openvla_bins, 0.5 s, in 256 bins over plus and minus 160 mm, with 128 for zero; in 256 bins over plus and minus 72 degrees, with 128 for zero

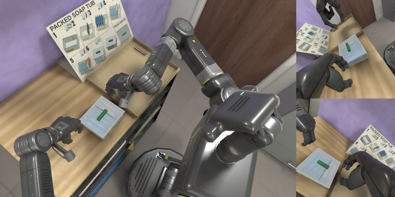R -127 -10 800, -16 48 86, -83 -54 15, 29, tips 15 25 125, 24 68 126, 6 68 126, -10 41 66, -21 39 59. L -292 145 777, -13 47 87, -43 77 -47, 31, tips 15 -24 124, 24 -70 125, 6 -70 125, -10 -40 66, -21 -39 60. Base. Camera 1733, 13 -46 -88

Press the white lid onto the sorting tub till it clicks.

134 123 126 128 128 128 75 128 128 128 128 128 128 128 128 128 128 128 128 128 128 129 128 128 128 128 128 128 85 128 128 128 128 128 128 128 128 128 128 128 128 128 128 128 128 128 128
